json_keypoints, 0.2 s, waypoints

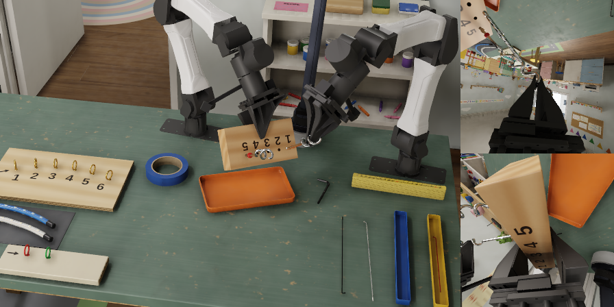R 269 -65 172, 35 54 -77, -57 -52 -63, 45. L 376 87 260, 62 -47 -63, 60 80 -2, 6. Camera 1741 314 1218, -77 -23 -59, -30 95 1
{"right": {"points": [227.0, -129.5, 263.6, 287.5, -47.5, 192.3, 250.2, -81.8, 151.1]}, "left": {"points": [301.7, 143.5, 335.8, 383.6, 97.7, 259.8, 367.9, 76.5, 260.2]}}

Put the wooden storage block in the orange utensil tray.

{"right": {"points": [227.3, -129.4, 263.8, 284.9, -50.0, 189.3, 252.9, -79.3, 154.1]}, "left": {"points": [295.2, 142.5, 327.1, 375.2, 94.3, 251.1, 363.4, 78.2, 251.5]}}
